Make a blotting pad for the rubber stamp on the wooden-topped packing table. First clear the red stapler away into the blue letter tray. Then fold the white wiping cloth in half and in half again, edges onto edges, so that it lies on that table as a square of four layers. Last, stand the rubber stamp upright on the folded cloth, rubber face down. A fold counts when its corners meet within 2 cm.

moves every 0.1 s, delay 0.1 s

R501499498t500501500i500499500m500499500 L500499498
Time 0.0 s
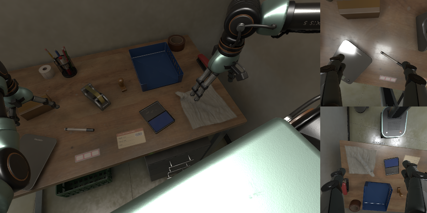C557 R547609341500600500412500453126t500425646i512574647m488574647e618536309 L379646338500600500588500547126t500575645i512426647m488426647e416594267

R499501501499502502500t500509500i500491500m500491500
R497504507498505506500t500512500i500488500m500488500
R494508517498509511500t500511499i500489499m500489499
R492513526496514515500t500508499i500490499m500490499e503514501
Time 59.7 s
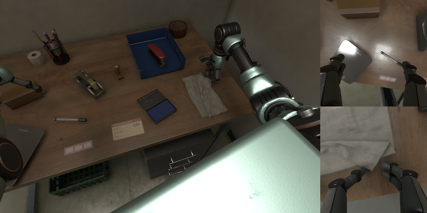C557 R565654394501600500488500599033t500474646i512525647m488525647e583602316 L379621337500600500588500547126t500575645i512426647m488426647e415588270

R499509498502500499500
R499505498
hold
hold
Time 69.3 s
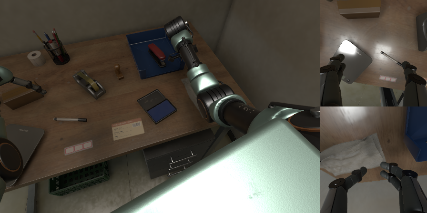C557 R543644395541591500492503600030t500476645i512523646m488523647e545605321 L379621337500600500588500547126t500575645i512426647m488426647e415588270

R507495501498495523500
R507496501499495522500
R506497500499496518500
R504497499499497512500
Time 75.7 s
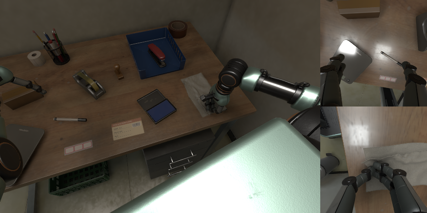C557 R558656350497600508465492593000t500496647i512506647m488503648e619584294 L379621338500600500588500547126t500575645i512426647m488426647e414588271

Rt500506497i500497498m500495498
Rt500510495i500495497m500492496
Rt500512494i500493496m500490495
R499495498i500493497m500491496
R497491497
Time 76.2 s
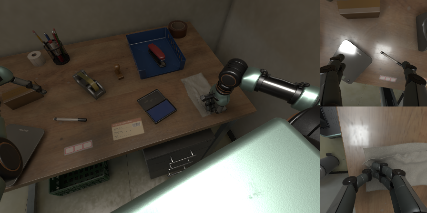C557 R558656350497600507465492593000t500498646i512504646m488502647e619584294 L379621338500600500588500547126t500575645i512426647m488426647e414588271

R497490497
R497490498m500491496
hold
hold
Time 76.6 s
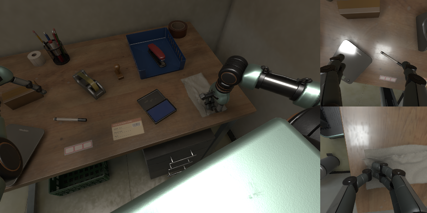C557 R557653349497600508465492593000t500498646i512504646m488503647e620581295 L379621338500600500588500547126t500575645i512426647m488426647e414588271

R500498498t500497500i500500501m500501499
Ri500500501
Ri500500499
Ri500500499
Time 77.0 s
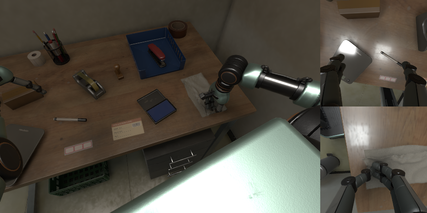C557 R557652349497600507465492593000t500495646i512504647m488504646e620581296 L379621338500600500588500547126t500575645i512426647m488426647e414588271

Ri500499500
Rt500501499i500499500m500499500
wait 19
R497499498
R493499497m500500499
R491498496
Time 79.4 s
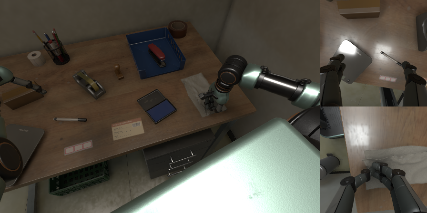C557 R556652349497600507465492593000t500495645i512504647m488503647e619582295 L379621338500600500588500547126t500575645i512426647m488426647e414588271

R492498496
Ri500498499
R499499498
hold
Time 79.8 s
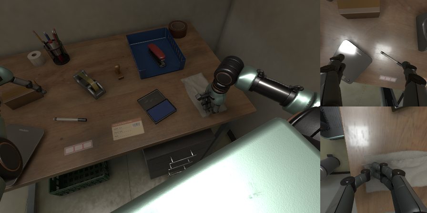C557 R553652348497600507465492593000t500496645i512504646m488504646e616590293 L379621338500600500588500547126t500575645i512426647m488426647e415588271

Rm500499500
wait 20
Rt500500499i500499500m500501500
Rt500496500i500504500m500505500
Rt500488501i500511501m500512501
Rt500485501i500512500m500514501
Rt500488500i500512500m500512500
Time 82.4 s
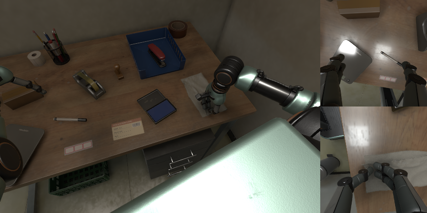C557 R553652348497600508465492593005t500488645i512510647m488511647e616590293 L379621338500600500588500547126t500575645i512426647m488426647e414588271

hold
Rt500498500m500503500
hold
hold
hold
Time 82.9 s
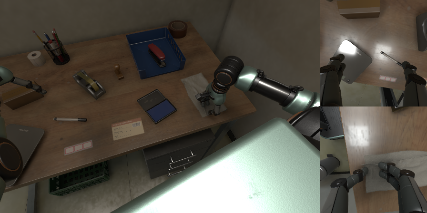C557 R553652348497600508465492593023t500479645i512519647m488520647e616590293 L379621338500600500588500547126t500575645i512426647m488426647e414588271

R501498499
R505496502
R509495505
R511496507
R511497506
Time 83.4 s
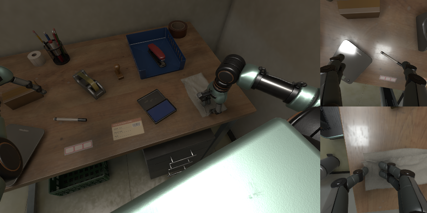C557 R555651350497600508465492593023t500479646i512519647m488520647e618585295 L379621338500600500588500547126t500575645i512426647m488426647e415588271

R507498503
hold
hold
R500499498
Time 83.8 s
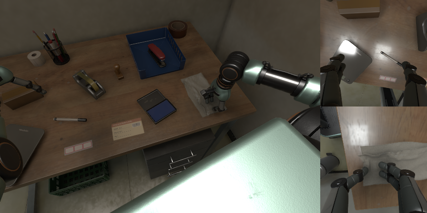C557 R558651352497600507465492593023t500479646i512519647m488520647e620579297 L379621338500600500588500547126t500575645i512426647m488426647e414588271

R499504498
R497509498
R496510497
R495508497
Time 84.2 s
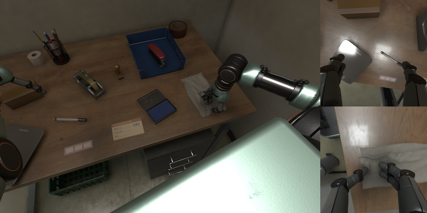C557 R557654352497600507465492593023t500479646i512519647m488520647e618584295 L379621338500600500588500547126t500575645i512426647m488426647e414588271

R495505497
R495503497
R497501498
hold
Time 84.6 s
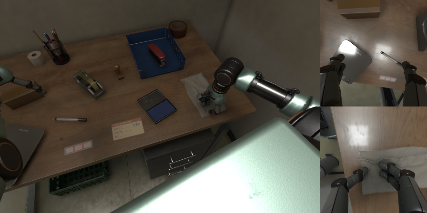C557 R555656351497600507465492593023t500479645i512519647m488520647e614593292 L379621338500600500588500547126t500575645i512426647m488426647e414588271

hold
R498499499
R496499498
R494499498t500501500
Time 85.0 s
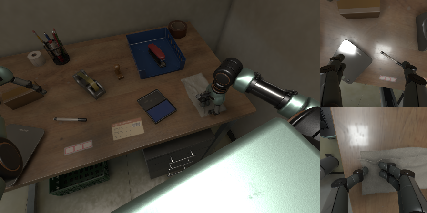C557 R554656351497600507465492593023t500480645i512519647m488520647e613594291 L379621338500600500588500547126t500575645i512426647m488426647e414588271

R494500498
R495499499
R496499498
R497499499t500499500
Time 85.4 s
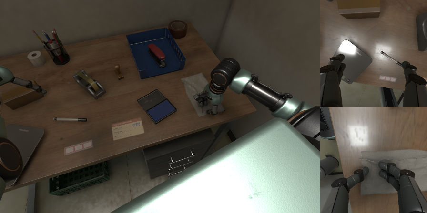C557 R552656351497600507465492593022t500481645i512519647m488520647e611598291 L379621338500600500588500547126t500575645i512426647m488426647e415588271

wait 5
R500500498
Rt500499501
hold
hold
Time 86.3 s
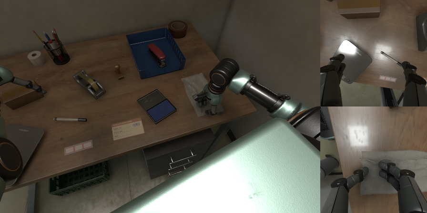C557 R552657351497600508465492593022t500481645i512519647m488520647e610600290 L379621338500600500588500547126t500575645i512426647m488426647e414588271

R498498498
R496496498
R494497496
R492498495
R492499494
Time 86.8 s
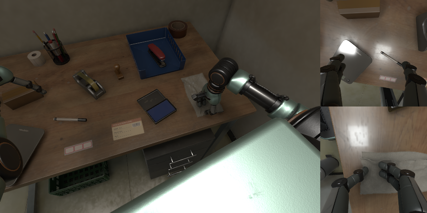C557 R550656350497600508465492593023t500479646i512519647m488520647e608601290 L379621338500600500588500547126t500575645i512426647m488426647e414588271

R492498495t500500499
R492498495
R492499495
R494500495
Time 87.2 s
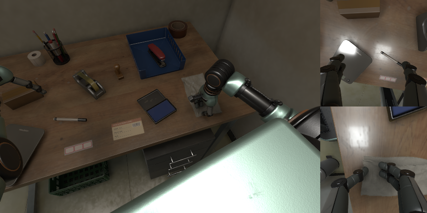C557 R547656349497600508465492593023t500479645i512519647m488520647e604606288 L379621338500600500588500547126t500575645i512426647m488426647e414588271

R496499497
R498493499
R499487500
R500484501
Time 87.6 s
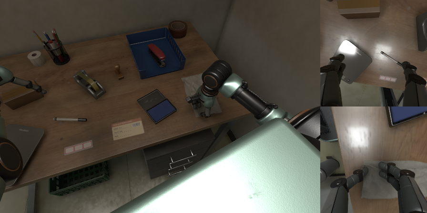C557 R545655348497600508465492593023t500479645i512519647m488520647e602608288 L379621338500600500588500547126t500575645i512426647m488426647e415588271

R500486501
R501490500
R501494500
hold
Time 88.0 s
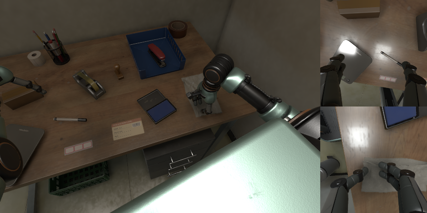C557 R545650349497600508465492593023t500479645i512519647m488520647e604606291 L379621338500600500588500547126t500575645i512426647m488426647e415588271

hold
hold
R500498507t500498500i500502500m500502500
R500497517499501500500
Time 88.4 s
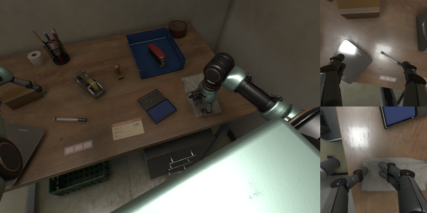C557 R545649349497600508465492593023t500479645i512519647m488520647e604605291 L379621338500600500588500547126t500575645i512426647m488426647e415588271

R500496531499503500500i500502500
R500495541498504499500
R500494546498504499500
R499493547498503499500
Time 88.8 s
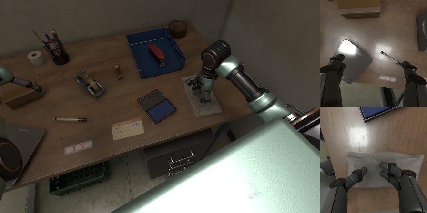C557 R545648361498600505468494595027t500478645i512521647m488521647e595609298 L379621338500600500588500547126t500575645i512426647m488426647e414588271

R500493547498503499500
R500493545499504499500
R501494543499504499500
R501495539499503499500
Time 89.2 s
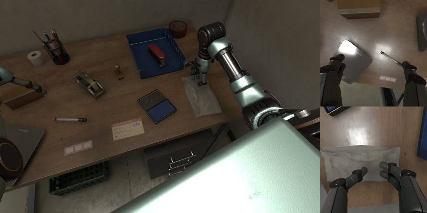C557 R545646384499600501474499596027t500478645i512521647m488521647e579609311 L379621338500600500588500547126t500575645i512426647m488426647e415588270

R500495529499502499500
R500496518
R500497509501501499500
R500498503
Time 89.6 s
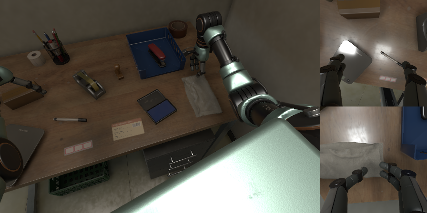C557 R545645395500600499476501597027t500478645i512521647m488521647e569604320 L379621337500600500588500547126t500575645i512426647m488426647e415588270

R500499500
hold
R500499499
hold
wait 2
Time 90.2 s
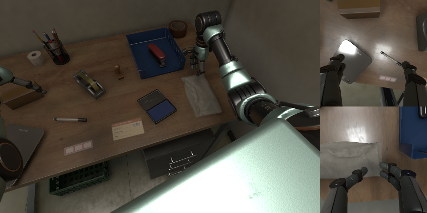C557 R545645396500600500477500597027t500478645i512521647m488521647e568604321 L379621337500600500588500547126t500575645i512426647m488426647e415588270

R500507496501500500500
R500517494
R500522493501500499500
R500522495502500499500
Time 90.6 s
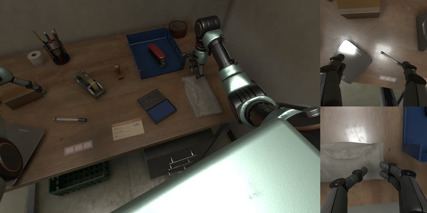C557 R545649395501600501477500597027t500478645i512521647m488521647e568605320 L379621337500600500588500547126t500575645i512426647m488426647e415588270

R500519497
R500514498
R500507499
hold
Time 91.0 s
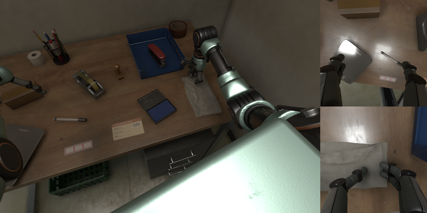C557 R545657394501600502477498597027t500478645i512521646m488521647e568608317 L379621337500600500588500547126t500575645i512426647m488426647e415588270

R500500498
hold
Rt500503500i500496500m500496500
Rt500504500m500495500
Ri500496500m500495500
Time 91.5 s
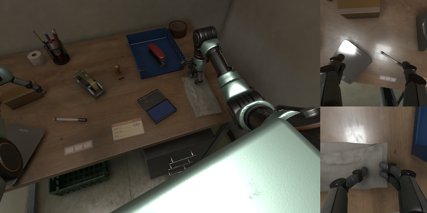C557 R545657394501600502477498597024t500479645i512520646m488520647e568608317 L379621338500600500588500547126t500575645i512426647m488426647e415588270

R500500499t500504500i500496500m500495500
Rt500504500i500496500m500495500
Rt500504500i500496500m500495500
Rt500504500i500496500m500495500
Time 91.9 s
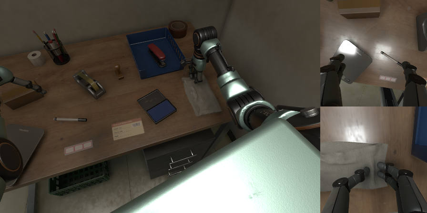C557 R545657394501600502477498597014t500484645i512515646m488514647e568608317 L379621338500600500588500547126t500575645i512426647m488426647e415588271

Rt500504500i500496500m500495500
Rt500504500i500496500m500495500
Rt500504500i500496500m500495500
Rt500504500i500496500m500495500
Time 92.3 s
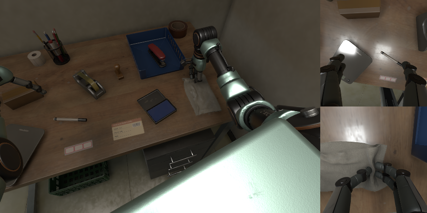C557 R545657394501600502477498597005t500488645i512511646m488509647e568608317 L379621338500600500588500547126t500575645i512426647m488426647e415588271

Rt500504500i500496500m500495500
Rt500505500i500496500m500494500
Rt500505500i500496500m500494500
Rt500501499i500495500
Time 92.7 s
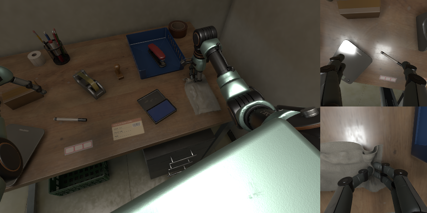C557 R545657394501600502477498597000t500491646i512507647m488505648e568608317 L379621338500600500588500547126t500575645i512426647m488426647e415588271

Rt500501499i500495500m500498499
Ri500494500
Rt500505498i500498499m500495498
Rt500509497i500496497m500492497
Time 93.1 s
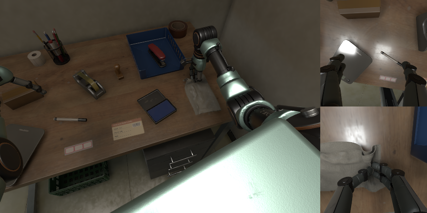C557 R545657394501600502477498597000t500489646i512504647m488504648e568608317 L379621338500600500588500547126t500575645i512426647m488426647e415588271

Rt500512495i500494496m500490496
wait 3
R500496498501500501500
R501491497502500502500
R501486496504500502500
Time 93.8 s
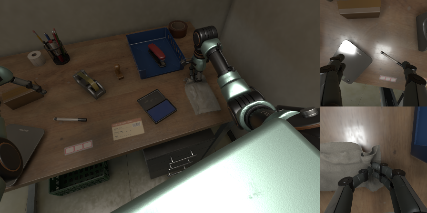C557 R545656394501600503477497597000t500491646i512504646m488503647e568608317 L379621338500600500588500547126t500575645i512426647m488426647e415588270

R502484494505500502500
R502484492508500503500
R502486491510500503500
R502489492509500502500
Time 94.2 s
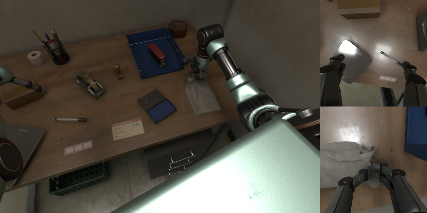C557 R546650392497599513477487596000t500491646i512504646m488503647e576609313 L379621337500600500588500547126t500575645i512426647m488426647e415588270

R501492494506500502500
R500495496503500501500
hold
hold
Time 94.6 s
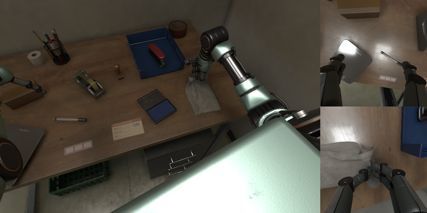C557 R546648390495598520477479595000t500491646i512504646m488503648e583609309 L379621338500600500588500547126t500575645i512426647m488426647e414588271

R500499499
hold
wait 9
R500498498501500500500
R501497496503500501500
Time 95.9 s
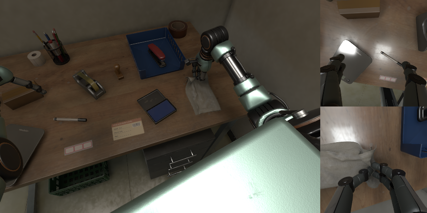C557 R546648390495598520477480595000t500491646i512504646m488503648e583609309 L379621338500600500588500547126t500575645i512426647m488426647e415588270

R502496494506500502500
R503494490511500502500
R504492487515500503500
R504491485516500504500
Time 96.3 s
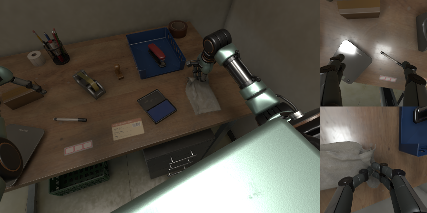C557 R547647389494596529478471593000t500491646i512504646m488503648e590608304 L379621337500600500588500547126t500575645i512426647m488426647e415588270

R504491484517500505500
R504492484518500504500
R504493483518500504500
R505495481517500504500
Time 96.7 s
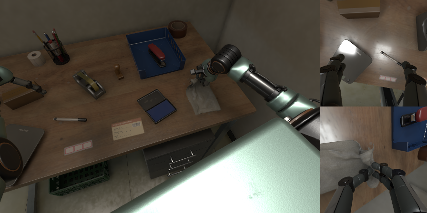C557 R548643383489585552480447583000t500491646i512504646m488503648e609597295 L379621338500600500588500547126t500575645i512426647m488426647e414588271

R505498478517500505500
R504501476517500505500
R504504474517499505500
R505506474515499504500
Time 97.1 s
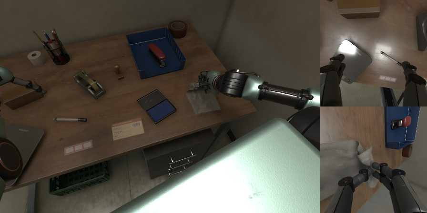C557 R550642375484569571484427567000t500491646i512504646m488503648e623578292 L379621338500600500588500547126t500575645i512426647m488426647e414588271

R506508475513500504500
R506509477510500503500
R506511479507500501500
R505511481505500501500
